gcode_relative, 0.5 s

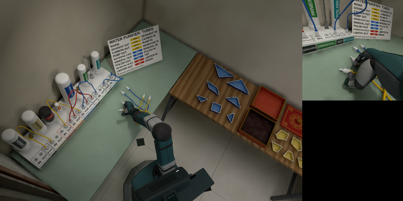R 590 -19 18, 32 39 -86, 77 -64 -1, 13, tips 18 27 106, 18 67 107, 6 44 74. Base. Camera -12 351 1580, 32 -33 -89, -56 -82 11

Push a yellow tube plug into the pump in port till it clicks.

G91 G1 X5.2 Y5.0 Z-17.7 A0.0 B0.3 C0.8 S13.4
